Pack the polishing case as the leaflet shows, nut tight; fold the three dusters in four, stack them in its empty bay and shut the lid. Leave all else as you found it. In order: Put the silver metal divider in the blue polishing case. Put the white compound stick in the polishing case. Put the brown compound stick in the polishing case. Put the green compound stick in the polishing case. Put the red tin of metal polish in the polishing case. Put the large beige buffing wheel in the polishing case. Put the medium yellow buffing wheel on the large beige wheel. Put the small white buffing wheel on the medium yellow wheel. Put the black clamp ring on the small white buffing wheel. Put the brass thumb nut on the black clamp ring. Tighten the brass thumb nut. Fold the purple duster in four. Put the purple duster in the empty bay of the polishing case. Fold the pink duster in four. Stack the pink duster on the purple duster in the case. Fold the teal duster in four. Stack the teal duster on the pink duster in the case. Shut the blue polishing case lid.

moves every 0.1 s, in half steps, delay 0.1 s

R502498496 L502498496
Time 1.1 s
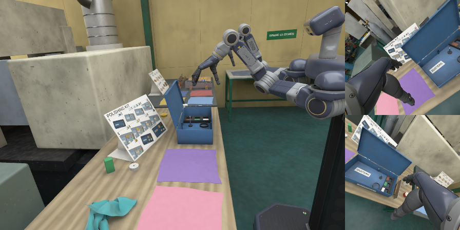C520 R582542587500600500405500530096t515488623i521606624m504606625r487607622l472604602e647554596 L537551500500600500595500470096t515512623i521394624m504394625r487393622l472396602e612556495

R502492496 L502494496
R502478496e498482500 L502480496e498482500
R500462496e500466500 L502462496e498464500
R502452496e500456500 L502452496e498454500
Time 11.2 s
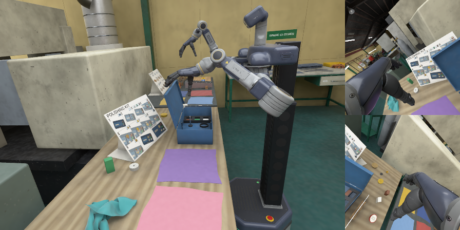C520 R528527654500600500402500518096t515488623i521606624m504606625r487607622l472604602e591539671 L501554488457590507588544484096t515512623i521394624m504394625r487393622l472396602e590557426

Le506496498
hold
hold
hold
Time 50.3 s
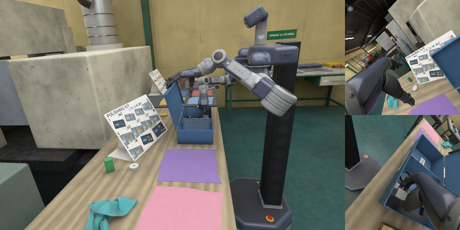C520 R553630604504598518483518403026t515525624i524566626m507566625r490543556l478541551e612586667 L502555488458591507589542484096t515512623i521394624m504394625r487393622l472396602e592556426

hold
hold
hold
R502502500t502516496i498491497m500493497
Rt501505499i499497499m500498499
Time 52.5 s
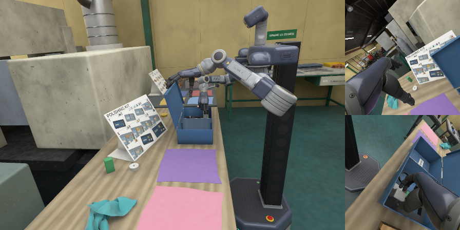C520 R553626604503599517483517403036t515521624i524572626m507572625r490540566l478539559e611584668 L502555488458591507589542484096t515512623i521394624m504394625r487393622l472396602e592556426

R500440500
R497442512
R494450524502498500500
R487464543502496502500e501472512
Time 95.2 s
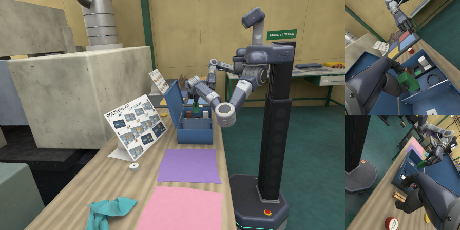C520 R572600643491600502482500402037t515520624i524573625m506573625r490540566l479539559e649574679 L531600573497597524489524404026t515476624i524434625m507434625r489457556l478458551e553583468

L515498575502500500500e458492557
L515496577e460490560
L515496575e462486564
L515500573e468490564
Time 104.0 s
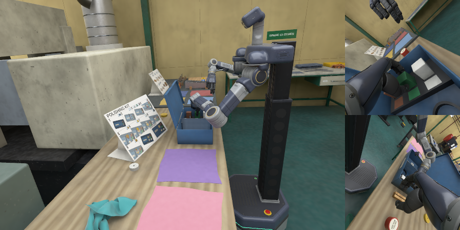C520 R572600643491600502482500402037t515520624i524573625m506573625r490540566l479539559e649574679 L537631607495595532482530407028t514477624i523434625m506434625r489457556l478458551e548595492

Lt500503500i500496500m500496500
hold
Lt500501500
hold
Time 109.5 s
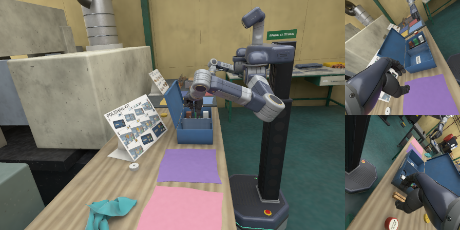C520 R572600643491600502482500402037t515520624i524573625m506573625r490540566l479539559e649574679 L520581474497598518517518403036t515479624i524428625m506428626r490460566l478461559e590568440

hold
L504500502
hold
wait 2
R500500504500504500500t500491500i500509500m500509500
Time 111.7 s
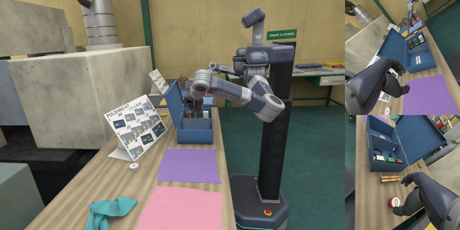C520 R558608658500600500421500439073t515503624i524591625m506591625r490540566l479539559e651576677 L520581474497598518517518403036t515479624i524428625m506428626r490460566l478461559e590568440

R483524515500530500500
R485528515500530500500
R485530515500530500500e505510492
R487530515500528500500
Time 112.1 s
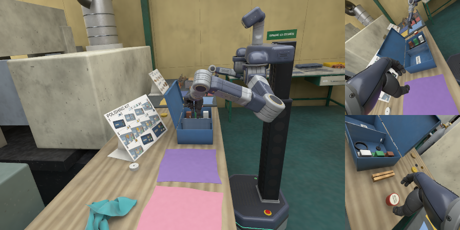C520 R554614661500600499409500458073t515503624i524591625m506591625r490540566l479539559e651579676 L520581474497598518517518403036t515479624i524428625m506428626r490460566l478461559e590568440

R489526513502526500500
R489522511502522502500
R492520507500518502500
R494516508500514500500
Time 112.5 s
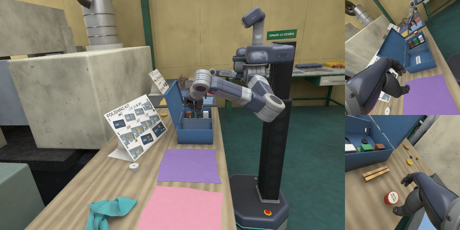C520 R551619664500600500403500476073t515503624i524591625m506591625r490540566l479539559e652582674 L520581474497598518517518403036t515479624i524428625m506428626r490460566l478461559e590568440

R496512506500510500500
R498506504502506500500
hold
hold
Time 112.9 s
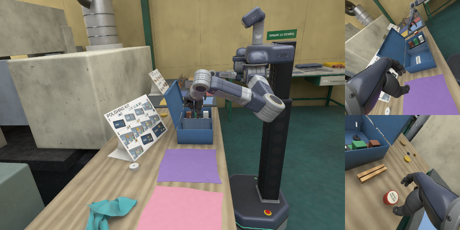C520 R550622665500600500402500482073t515503624i524591625m506591625r490540566l479539559e651584673 L520581474497598518517518403036t515479624i524428625m506428626r490460566l478461559e590568440

R502510498
R502522500
R502534500
R502542500e505516488
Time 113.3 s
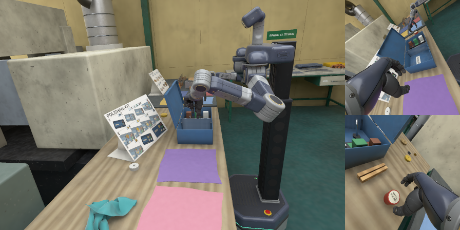C520 R550625665500600500402500482073t515503624i524591625m506591625r490540566l479539559e651585672 L520581474497598518517518403036t515479624i524428625m506428626r490460566l478461559e590568440

R502546500498500502500e505514488
R502544502
R502538500e502506494
R500528500e502494504
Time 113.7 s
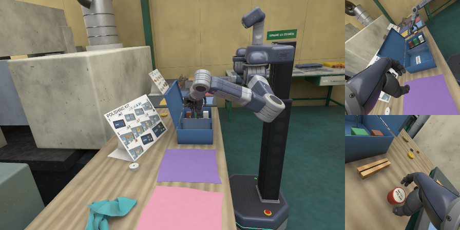C520 R550635665500600499402500482073t515503624i524591625m506591625r490540566l479539559e652588670 L520581474497598518517518403036t515479624i524428625m506428626r490460566l478461559e590568440

R502514502
hold
hold
Rt500506500i500496500m500496500
Rt500507500i500495500m500495500
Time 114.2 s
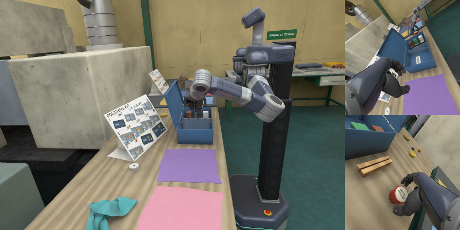C520 R550638665500600500402500482073t515503624i524591625m506591625r490540566l479539559e653587670 L520581474497598518517518403036t515479624i524428625m506428626r490460566l478461559e590568440

Rt500507500
Rt500506500i500495500m500495500
Rt500505500i500495500m500495500
Rt500504500i500495500m500495500
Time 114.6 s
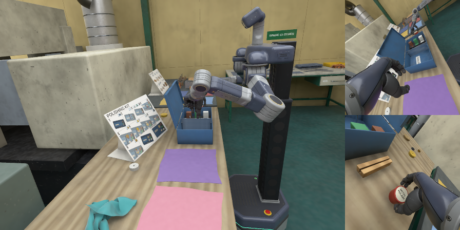C520 R550637665500600499402500482060t515510624i524585625m506585625r490540566l479539559e653588670 L520581474497598518517518403036t515479624i524428625m506428626r490460566l478461559e590568440

Rt500504500i500495500m501495500
Rt500504500i500495500m501495500
Rt500504500i500495500m500495500
Rt500499500i500499500m500500501
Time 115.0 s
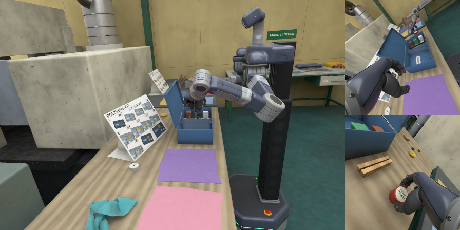C520 R550637665500600499402500482050t515515624i524579625m507579625r490540566l479539559e653588670 L520581474497598518517518403036t515479624i524428625m506428626r490460566l478461559e590568440

R502500500t501506500i500497500m500498500
Rt501515498i499494499m500494498r500500497l500500497
Rt502521496i499491498m500491497
Rr500500497
Rt501520497i499489499m500490498r500500497l501500498
Rr500500497l501501498
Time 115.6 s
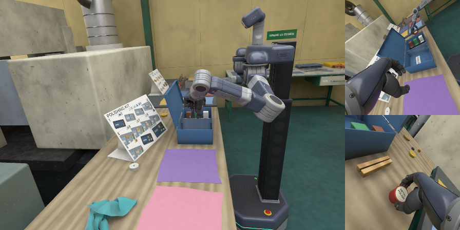C520 R550638665500600499402500482046t515517624i524578625m506578625r490540563l479539557e653588670 L520581474497598518517518403036t515479624i524428625m506428626r490460566l478461559e590568440

Rl501501498
R502498500t501520496i499489498r500500497l500500498
R502488500
R502476500r500501497l500500498
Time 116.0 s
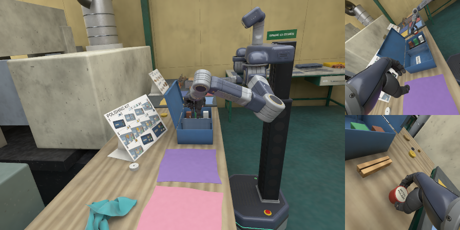C520 R550637665500600499402500482046t515517624i524577626m507578625r490540560l479540554e653587670 L520581474497598518517518403036t515479624i524428625m506428626r490460566l478461559e590568440

R502464498
R502454498
R502444498r499501499l500501499
R500438496500502500500
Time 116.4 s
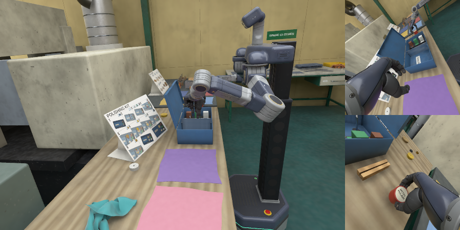C520 R550630664500600500402500482046t515517624i524577625m507577625r491541557l479540552e653585672 L520581474497598518517518403036t515479624i524428625m506428626r490460566l478461559e590568440

R499438484500506500500e493472520
R500444468500510500500r500501499l500501499
R499456450500516500500
R498464438500520500500
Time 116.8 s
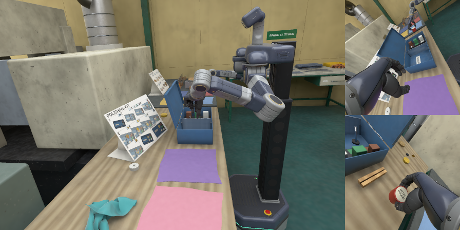C520 R549617661500600500401500486046t515517624i524577625m507577625r490542557l478541551e651580676 L520581474497598518517518403036t515479624i524428625m506428626r490460566l478461559e590568440

R495468430500520500500
R495470428500522500500
R497472428500524500500
R497474428500524500500
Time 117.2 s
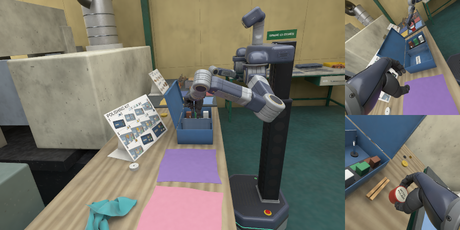C520 R548610646500600500400500502046t515517624i524577625m507577625r490542556l478542551e643581679 L520581474497598518517518403036t515479624i524428625m506428626r490460566l478461559e590568440

R497478426500524500500e393502519
R497484426500526500500e375502512
R497490426500528500500e360506497
R497496426500528500500e351506476
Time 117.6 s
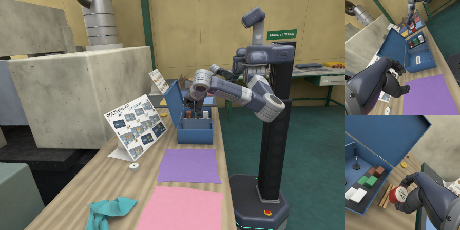C520 R547606630500600501402500520046t515517624i524577625m507577625r490542556l478542551e620582682 L520581474497598518517518403036t515479624i524428625m506428626r490460566l478461559e590568440

R499500424500530500500e344488466
R499502424498530500500e345470452
R497502424498530500500e347440442
R497502424500530500500e348392434
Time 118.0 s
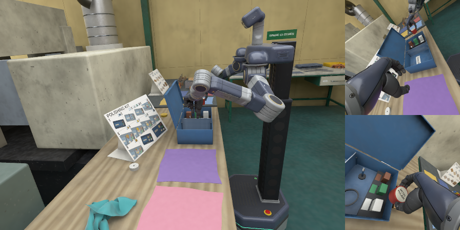C520 R546606614500600500409499541046t515517624i524577625m507577625r490542556l478542551e587579675 L520581474497598518517518403036t515479624i524428625m506428626r490460566l478461559e590568440

R499500426500530500500e365374417
R499498426500530500500e390390401
R499498426498530500500e419420393
R501500426498530500500e439440394
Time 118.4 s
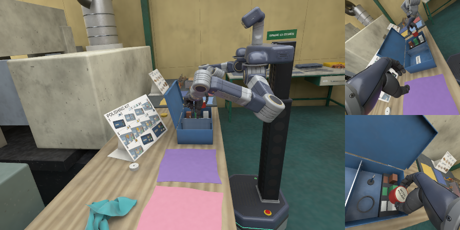C520 R545606597500600501421499561046t515517624i524577625m507577625r490542556l478542551e558556657 L520581474497598518517518403036t515479624i524428625m506428626r490460566l478461559e590569440

R500510434498528500500e458454403 Le500498500
R499520446498522500500e473466416
R500536464498516500500e484472441
R501550478498510500500e491476451
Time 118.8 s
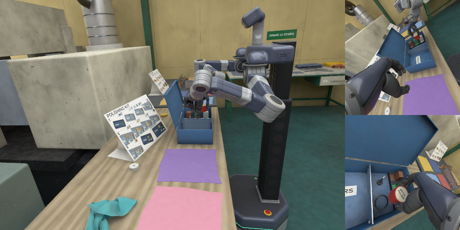C520 R545609583500600501435499576046t515517624i524577625m507577625r490542556l478542551e548546635 L520581474497598518517518403036t515479624i524428625m506428626r490460566l478461559e591568440

R501560492e494490466
R502560500e495510482 L502498502
R502556502e497526490
R504548502e499532488
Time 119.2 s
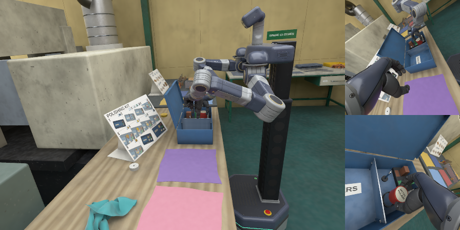C520 R545621579500600500438500579046t515517624i524577625m507577625r490542556l478542551e546544627 L520581474497598518517518403036t515479624i524428625m506428626r490460566l478461559e591568440

R502536502e499524492
R502526502500500502500
R502514502
hold
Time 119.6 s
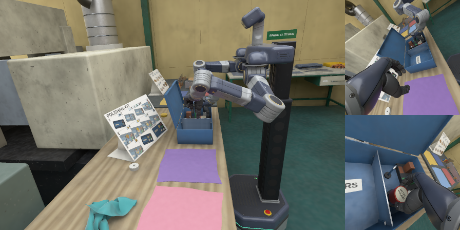C520 R544630580499600500438499579046t515517624i524577625m507577625r490542556l478542551e546549626 L520581474497598518517518403036t515479624i524428625m506428626r490460566l478461559e590568440

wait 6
R502498502
hold
R502498502498500498500
hold
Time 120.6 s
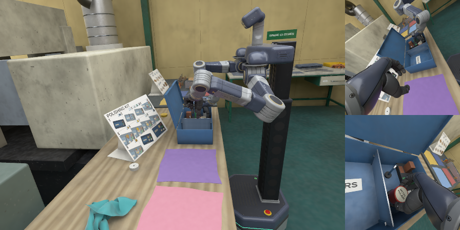C520 R544631580499600500438499579046t515517624i524577625m507577625r490542556l478542551e546549626 L520581474497598518517518403036t515479624i524428625m506428626r490460566l478461559e590568440

Rt503521496r500501500
R504500502498500500500
R504500504496500498500
R502500504
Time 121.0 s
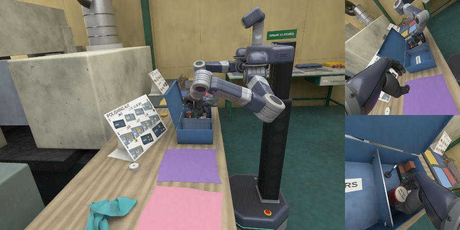C520 R545631580500600499438501579046t516517624i524577625m507577625r490543556l478542551e546549627 L520581474497598518517518403036t515479624i524428625m506428626r490460566l478461559e590568440

R502500502
R502500502498500500500
R502500502496500498500
R502500504
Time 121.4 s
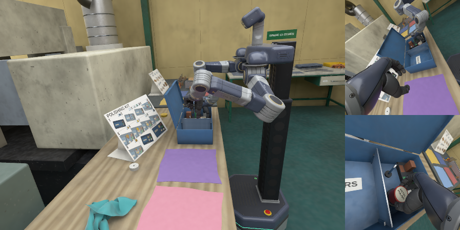C520 R545631580501600497438503579046t516517624i524577625m507577625r490543556l478542551e546549628 L520581474497598518517518403036t515479624i524428625m506428626r490460566l478461559e590568440

R502500504498500498500
R504500502498500498500t501521496
R504500502
R502502502498500500500
